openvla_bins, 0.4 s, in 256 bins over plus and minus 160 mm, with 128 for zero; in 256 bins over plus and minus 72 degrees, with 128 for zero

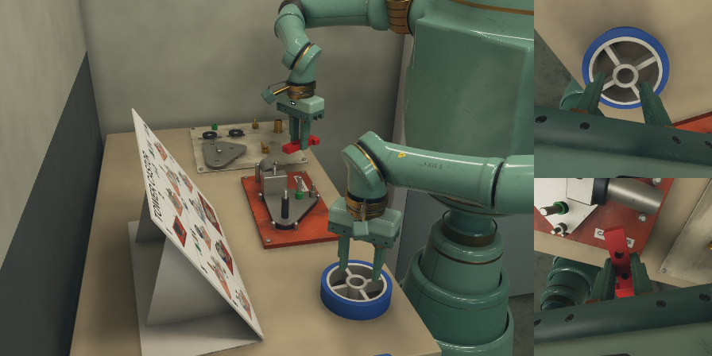R 77 -85 1243, 1 88 48, -67 -35 65, 21. L 162 157 906, 1 88 47, -88 -22 42, 49. Base. Camera 625, 0 -88 -47

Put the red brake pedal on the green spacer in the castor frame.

134 149 89 128 152 141 0 128 128 128 128 128 128 113 128 128 128
